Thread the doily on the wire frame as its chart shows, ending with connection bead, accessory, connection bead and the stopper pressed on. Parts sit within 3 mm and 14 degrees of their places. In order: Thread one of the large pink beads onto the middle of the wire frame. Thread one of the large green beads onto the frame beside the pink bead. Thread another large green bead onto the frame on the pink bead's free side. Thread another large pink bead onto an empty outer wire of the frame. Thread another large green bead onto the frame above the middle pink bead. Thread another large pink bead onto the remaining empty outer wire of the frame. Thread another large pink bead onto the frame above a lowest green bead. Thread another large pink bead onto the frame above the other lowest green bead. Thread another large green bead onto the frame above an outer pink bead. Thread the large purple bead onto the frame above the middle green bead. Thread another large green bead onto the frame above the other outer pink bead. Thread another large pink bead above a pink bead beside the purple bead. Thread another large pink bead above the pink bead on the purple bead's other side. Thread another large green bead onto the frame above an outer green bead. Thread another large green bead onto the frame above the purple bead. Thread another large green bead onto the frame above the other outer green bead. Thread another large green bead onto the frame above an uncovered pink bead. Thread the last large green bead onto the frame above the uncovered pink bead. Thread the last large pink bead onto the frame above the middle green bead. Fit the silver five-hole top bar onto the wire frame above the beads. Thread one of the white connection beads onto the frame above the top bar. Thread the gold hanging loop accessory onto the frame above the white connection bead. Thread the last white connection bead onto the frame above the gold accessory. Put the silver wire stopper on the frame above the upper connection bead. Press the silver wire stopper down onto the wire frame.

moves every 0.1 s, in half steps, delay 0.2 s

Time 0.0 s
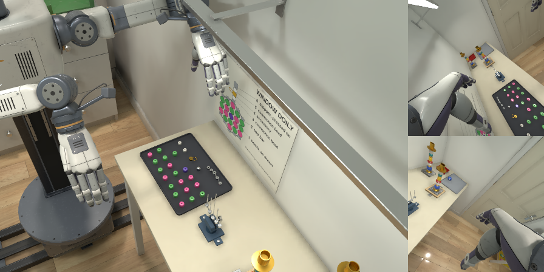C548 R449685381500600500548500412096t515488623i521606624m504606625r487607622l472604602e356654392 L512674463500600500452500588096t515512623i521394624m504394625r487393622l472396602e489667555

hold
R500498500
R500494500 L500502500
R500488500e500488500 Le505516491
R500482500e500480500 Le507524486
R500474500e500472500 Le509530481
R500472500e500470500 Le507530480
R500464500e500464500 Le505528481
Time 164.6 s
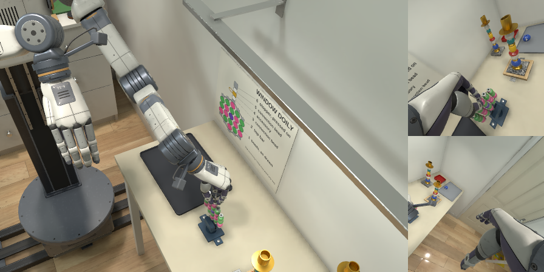C548 R449650381500600500548500412096t515488623i521606624m504606625r487607622l472604602e356619392 L524731398507599492401507508001t516465624i517444626m507455562r490457556l478458550e462696480

hold
L499492503
L499484503
hold
L500492500
hold
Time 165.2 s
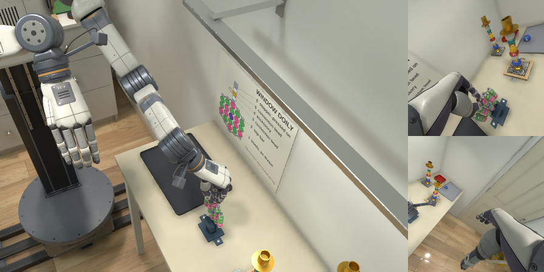C548 R449650381500600500548500412096t515488623i521606624m504606625r487607622l472604602e356619392 L524729399507599492401507508001t516465624i517444626m507455562r490457556l478458550e463696480

hold
L499500498499496498500
L499502498498492496500
L497506499498492496500
L500508500499494498500
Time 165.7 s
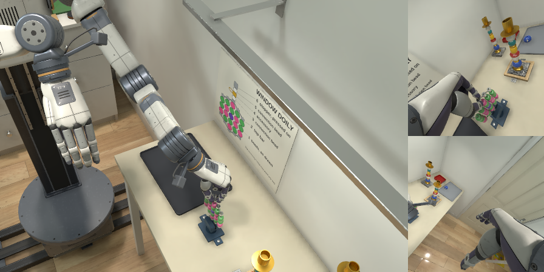C548 R449650381500600500548500412096t515488623i521606624m504606625r487607622l472604602e356619392 L524729399507599492401508506001t516465624i517444626m507455562r490457556l478458550e463696480

L500512500
L500514500
L500512500
hold
L500502500
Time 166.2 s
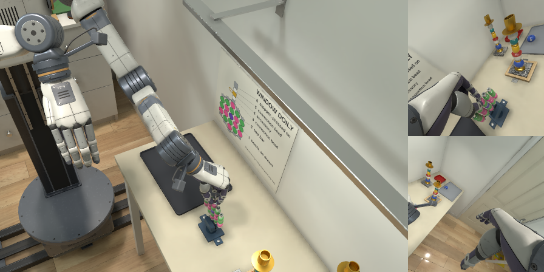C548 R449650381500600500548500412096t515488623i521606624m504606625r487607622l472604602e356619392 L524731399509599492400509503001t516465624i517445626m507455562r490457556l478458550e461696479

hold
hold
hold
Lt501492498i501509497
L500494500t500499500i500502500
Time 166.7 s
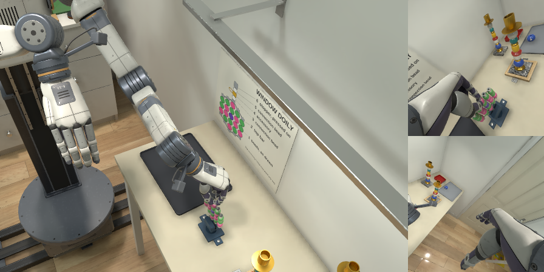C548 R449650381500600500548500412096t515488623i521606624m504606625r487607622l472604602e356619392 L524732398509599492400509503001t516465624i517445626m507455562r490457556l478458550e461696479

L500478500t500502500i500498500
L500458500t500503500i500497500
L500442500t500507500i499490499m500500502r500501501l500501501
L500434500t500510500i499487499r500500503l501503503
L500442500t500505500i499491499m500501507r500501504l500501504
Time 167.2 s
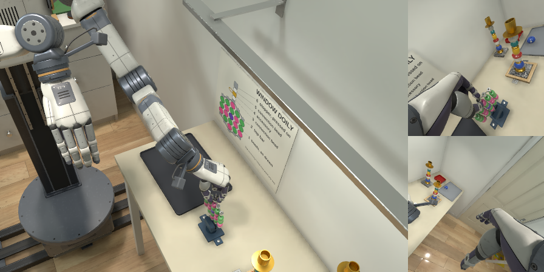C548 R449650381500600500548500412096t515488623i521606624m504606625r487607622l472604602e356619392 L524727399509599492400509503005t515469624i516442626m507455563r490457556l478458550e462696479

L500456500t500501500i500497500m500501504r500503505l500501503
L500476500t500498500i500501500m500501508r500502506l500500505
hold
Lr500499503l501500504
Lm499500502r500500502
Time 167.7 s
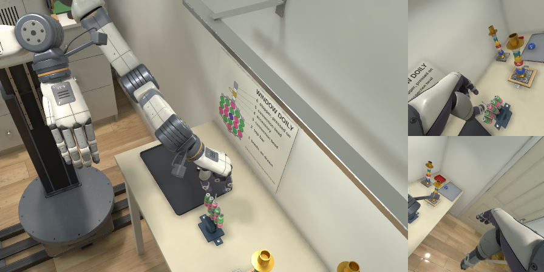C548 R449650381500600500548500412096t515488623i521606624m504606625r487607622l472604602e356619392 L524716399509599492400509503015t515474625i516432626m507457571r490460563l478461557e464693478

hold
hold
hold
hold
hold
hold
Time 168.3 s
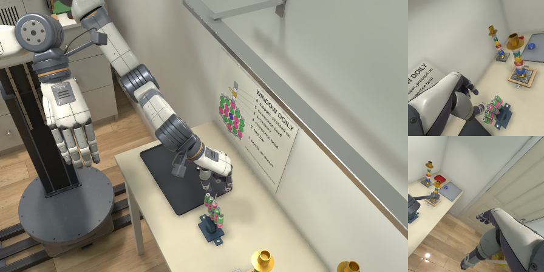C548 R449650381500600500548500412096t515488623i521606624m504606625r487607622l472604602e356619392 L524716399509599492400509503014t515474625i516432626m506457574r490460566l479461559e464693478

hold
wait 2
Lt499503501i499496501
Lt499514502i498484502
Lt499527501i499471500
Lt500532498i500469497
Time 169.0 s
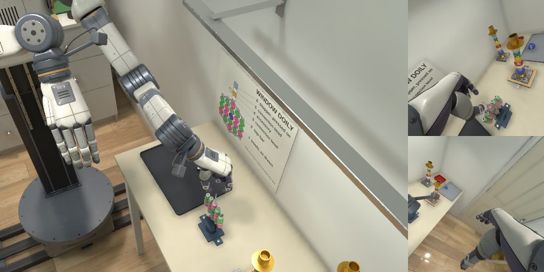C548 R449650381500600500548500412096t515488623i521606624m504606625r487607622l472604602e356619392 L524716399509599492400509503015t515474625i515431626m506457574r490460566l479461559e464693478

Lt501525496i501479496
hold
hold
hold
hold
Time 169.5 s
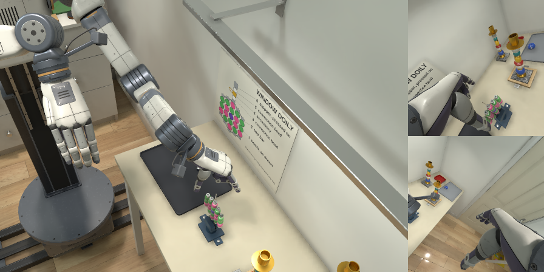C548 R449650381500600500548500412096t515488623i521606624m504606625r487607622l472604602e356619392 L524716399509599492400509503070t515511623i515396624m506457574r490460566l479461559e464693478

hold
L493506525t500484502i500516500
L485514552t500482499i500518498
L475534585t500484496i500516493
L472550601t500489490i501513484e493556605
L469562609t500489484i501511486
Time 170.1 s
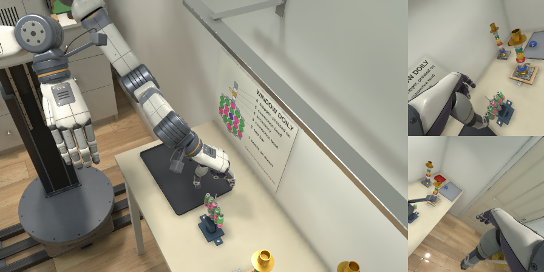C548 R449651381500600500548500412096t515488623i521606624m504606625r487607622l472604602e356619392 L522718404509599492400509503048t515497623i515412623m506457574r490460566l479461559e463696482

L469564611501504502500t501489487i501510491
L469566609503508503500t501488492i501510498
L467566610506512504500t501490498i501505500
L469566609506514504500t501491499i501505500
L469564609507514506500t499500500i500501500e480506626
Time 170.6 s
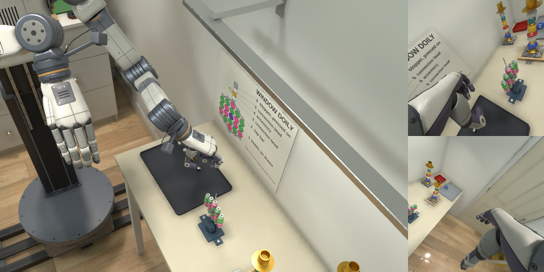C548 R449650381500600500548500412096t515488623i521606624m504606625r487607622l472604602e356619392 L515732429508599492401508506021t517479607i517430608m506457574r490460566l479461559e460708508

L469566609507514506500t499503499i500504499m500500499r500500499l500500499e478496627
L468564607507514506500t501500500i500503500m501500500r500500501l500501500
L469566609507516506500t501497500r500500501
L470564608504514505500t501496500m500500501l500500501
L470568607504514505500t500499499i500502499r500500499
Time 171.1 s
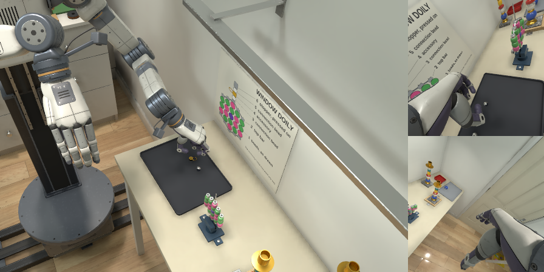C548 R449650381500600500548500412096t515488623i521606624m504606625r487607622l472604602e356619392 L507748455503600497402504518015t517475606i517434607m506457574r490460566l479461559e454710537

L470570598504512505500t500497498i501505498m500500498r500500497l500499498e468468592
L478566570t499500500i500501500m500499500r500500499l501500500e476478560
L487558540t500497500i500502500m500500499r500500499l501500499
L496538515t500500501i499497501m500500501r500500501l500500501
Lr500500501
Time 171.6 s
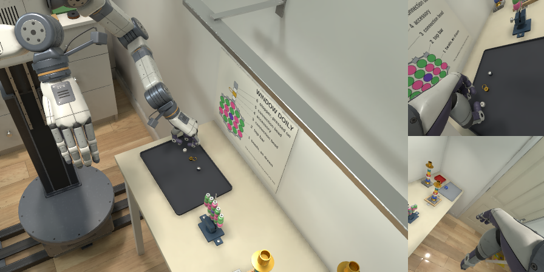C548 R449650381500600500548500412096t515488623i521606624m504606625r487607622l472604602e356619392 L500763477500600500404500527010t517472605i518437607m506456573r490460565l479461559e446703560

L500504500l500500501
hold
hold
L501520502
L503538503
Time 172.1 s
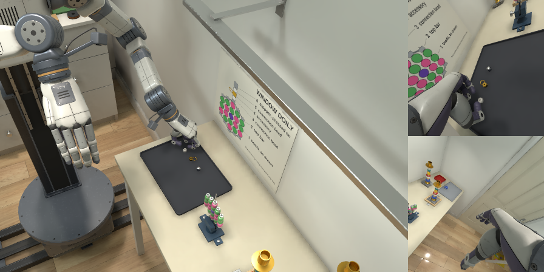C548 R449650381500600500548500412096t515488623i521606624m504606625r487607622l472604602e356619392 L500766478500600500404500527011t517471606i517434608m506457574r490460566l479461560e444704561

L502542504
L503530501
hold
hold
L500500500
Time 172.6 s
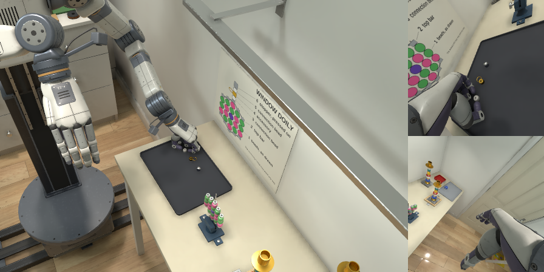C548 R449650381500600500548500412096t515488623i521606624m504606625r487607622l472604602e356619392 L500773478500600500404500527011t517472606i517434608m506457574r490460566l479461560e443705559

hold
hold
Lt500495500i500505500
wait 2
Li500505500
hold
Lt500502500i500505500
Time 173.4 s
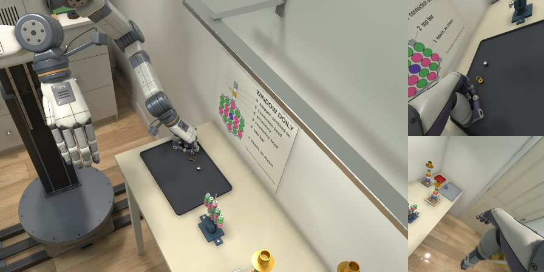C548 R449650381500600500548500412096t515488623i521606624m504606625r487607622l472604602e356619392 L500774478500600500404500527005t517467606i518439608m506457574r490460566l479461560e442706559

Lt500500499i500501499
Lt501497498i501502497m500500498r500500498l500500498
Lt501494497i501503497m500500497r500500497l501500497
Lt501495498m500500497
Lt501495498i501506498m500500497r500500497l501499497
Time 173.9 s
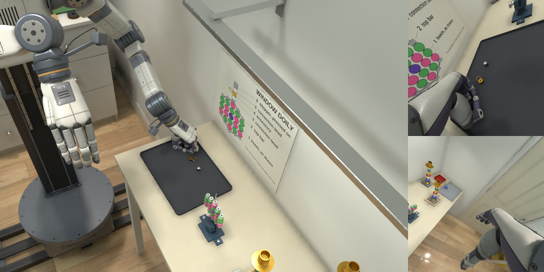C548 R449650381500600500548500412096t515488623i521606624m504606625r487607622l472604602e356619392 L500774478500600500404500527003t517467606i518442607m506457573r490460566l479461559e442706559

L500498500t500495499m500500497r500500497
L501482497m500500497l500500498
L502456490t500495498m500500497r500500497l500500498
L509434470
L517426443m500500497r500499497l500499498
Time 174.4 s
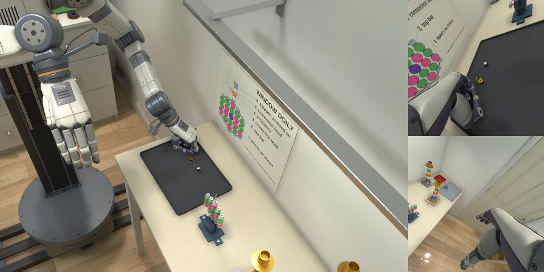C548 R449650381500600500548500412096t515488623i521606624m504606625r487607622l472604602e356619392 L500773478500600500404500527002t518466606i519442608m507457568r490460561l479460555e443706559

L525428417e549510437
L528436403
L529442400t500497499i500504498m500499498r500499499l500499498
L530442398t500499500i500503499m500499499l500499499
L528440399m500499501r499499500l500500501
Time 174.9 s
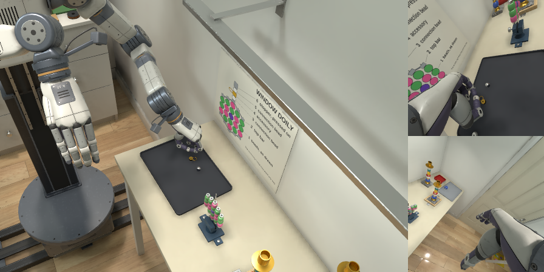C548 R449650381500600500548500412096t515488623i521606624m504606625r487607622l472604602e356619392 L504757465500600500404500527002t517466606i519442608m507457565r490459558l479459552e451707550

L528440399t500498499m500500502r499500502
L528440399m500500502
L530440398
L530440398
L530440398t501497499i501504498e530470392
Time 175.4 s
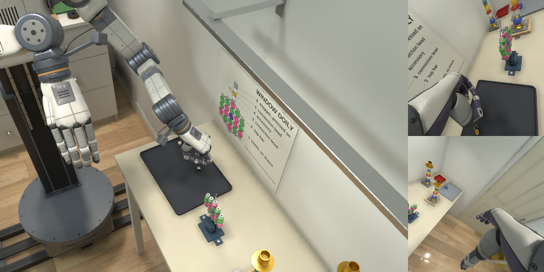C548 R449650381500600500548500412096t515488623i521606624m504606625r487607622l472604602e356619392 L511743441500600500404500527002t517466606i518442608m507456565r490459558l478459553e460708526

L529442400
L529442400t501496499r500499499
L529442400t500496498
L529442400m500500499
L524456414t500495498i501505498l501500499
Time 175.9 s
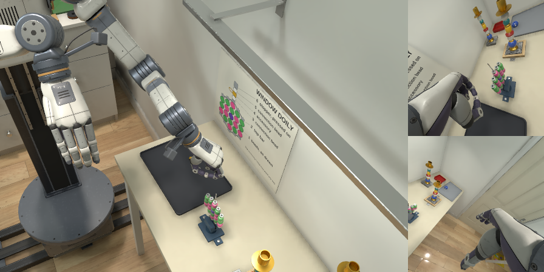C548 R449650381500600500548500412096t515488623i521606624m504606625r487607622l472604602e356619392 L519730417499600500404499527002t518466606i519442608m507456566r490458559l478459553e466701500

L517476434i501506497m500500498r500500499
L511494460t501494498r500499498l500499499
Lt501494497i501507496l500499499
Lm500499499
hold
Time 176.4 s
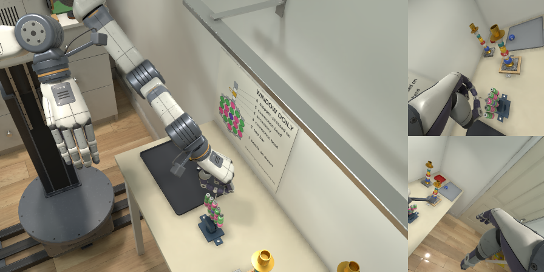C548 R449650381500600500548500412096t515488623i521606624m504606625r487607622l472604602e356619392 L524721399499600500404499527002t518466606i519442608m507456564r490458557l478459552e468691481

hold
L500504500505500496500t500497499i500504498
L502510499509500492500m500501501r500501501l500501501
L502518499i501503498m500501502r500501502
L500524500505500496500m500501503l501501502
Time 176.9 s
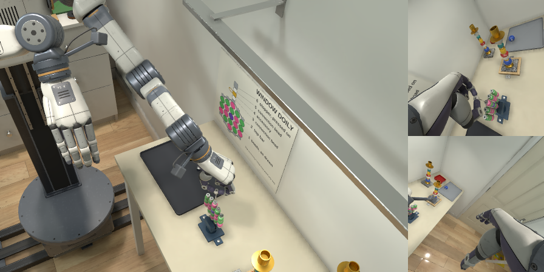C548 R449650381500600500548500412096t515488623i521606624m504606625r487607622l472604602e356619392 L524721399500600500404500527003t518466606i518442608m507455563r490457556l478458551e468691480

L501536502
L500546500
L500546500i500504498
L500536500
L500522500
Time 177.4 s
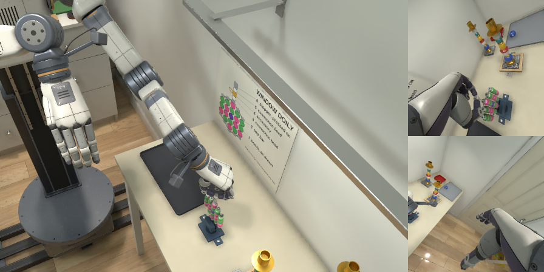C548 R449650381500600500548500412096t515488623i521606624m504606625r487607622l472604602e356619392 L525728399504600505404502527002t518466606i519442608m507456566r490458559l479459553e466692480

L500508500
hold
Lm500500499
hold
Lt500498499i500502499
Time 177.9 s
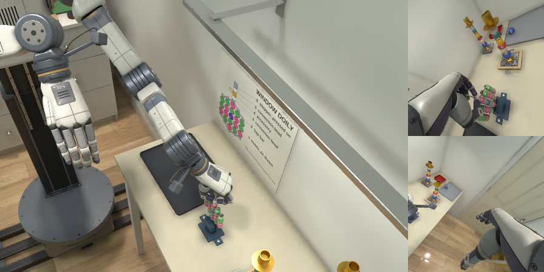C548 R449650381500600500548500412096t515488623i521606624m504606625r487607622l472604602e356619392 L525733399504600505404502527002t518466606i518442608m507456566r490458559l479459553e465693480

L500498500t500499500i500501500m500500501
L500492500t500502500i500498500m500500501
L500482500t500505501i499496500
L496482517t500507501i499492499m500500502r500500502l500500501
L488494549t500504500m500501505r500502503
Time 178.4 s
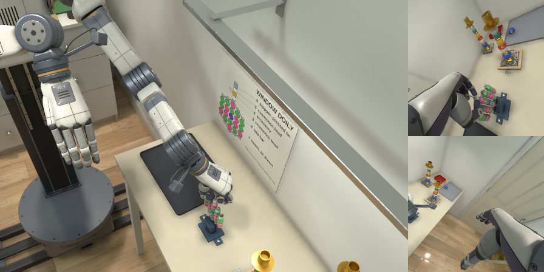C548 R449650381500600500548500412096t515488623i521606624m504606625r487607622l472604602e356619392 L525732399504600505404502527004t518468607i518441608m507456566r490458559l479459553e465693480

L480518580t500501499i500496500m500500506r500502504l500501502e507542586
L475538600m500500505r500502504
L474546602501506502500l501502503
L475544594499516503500i500501500m500500502r500500502l501501503
L480538580499528503500r500500502
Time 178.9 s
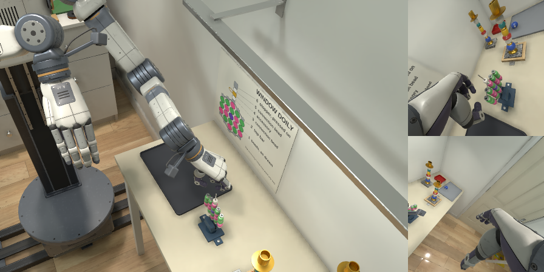C548 R449650381500600500548500412096t515488623i521606624m504606625r487607622l472604602e356619392 L521734414504600505404503527012t518472606i518434608m507456573r490460563l478460556e466699493

L482534571499536503500l500500502
L483534566501540502500r500499501
L484532564499542503500
L485532565499542503500
L485530565499542503500
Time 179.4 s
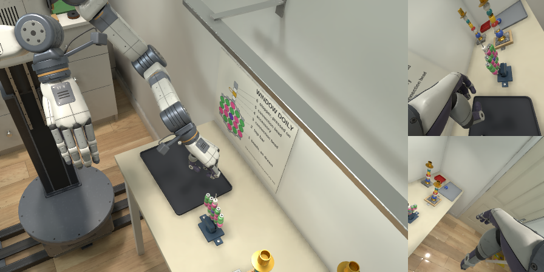C548 R449650381500600500548500412096t515488623i521606624m504606625r487607622l472604602e356619392 L516743431504600503414502550012t518472606i518435608m507456574r490460566l478461559e466704519

L482530564499542503500
L484530564500542504500
L485532565500542504500e522446582
L485532565499542503500e526438576
L483532566499542503500e525434568
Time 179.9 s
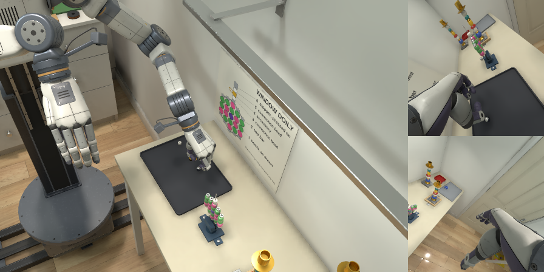C548 R449650381500600500548500412096t515488623i521606624m504606625r487607622l472604602e356619392 L512750446502600502436500577012t518472606i518435608m507456574r490460566l478461559e468698541

L482532564499542503500
L484534564499540503500
L484540564499540503500
L488544553499530503500
L492548538
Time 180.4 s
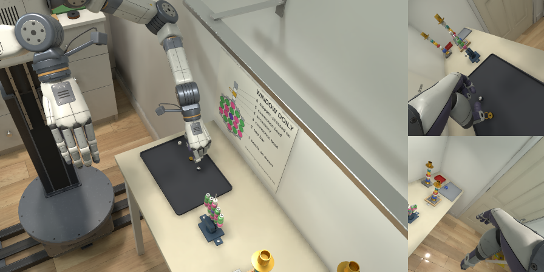C548 R449650381500600500548500412096t515488623i521606624m504606625r487607622l472604602e356619392 L507758462501600500465500594012t518472606i518435608m507456574r490460566l478461559e474683556

L495540519
L497524508
hold
hold
hold
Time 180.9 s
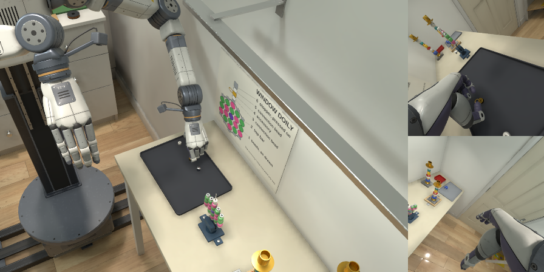C548 R449650381500600500548500412096t515488623i521606624m504606625r487607622l472604602e356619392 L506766468500600500475500597012t518472606i518435608m507456574r490460566l478461559e476678559

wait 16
L503520501
L504538500
L503544501
L503530501
L500516500
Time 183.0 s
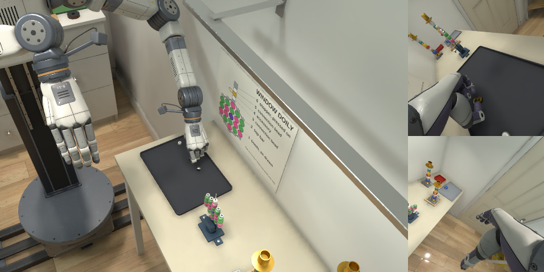C548 R449650381500600500548500412096t515488623i521606624m504606625r487607622l472604602e356619392 L506770468500600500474500597012t518472606i518435608m507456574r490460566l478461559e475680557

hold
hold
hold
hold
hold
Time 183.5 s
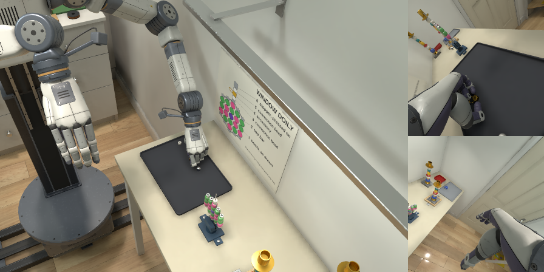C548 R449650381500600500548500412096t515488623i521606624m504606625r487607622l472604602e356619392 L506774468500600500474500597012t518472606i518435608m507456574r490460566l478461559e474683556

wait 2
Lt500495500i500505500
hold
Li501505500
Lt500498500i501505500
Li501505500
Lt500502500i500501500
Lt500499498i500502498m500500499r500500499
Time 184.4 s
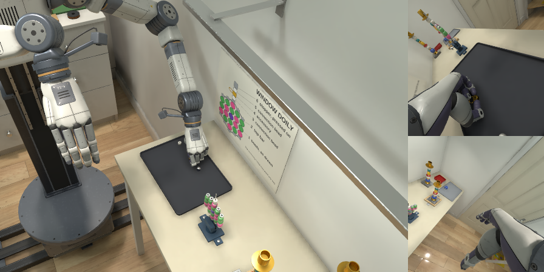C548 R449650381500600500548500412096t515488623i521606624m504606625r487607622l472604602e356619392 L506774468500600500474500597004t518467606i518440608m507456574r490460566l478461559e474683556

Lt501496497i501503497m500500497r500500497l501499498
Lt501495497i501505497
L500498500m500500497r500500497l501499497
L502488499t500495499i501507498m500500497r500500497
L503460492i501507497m500500497l500500498
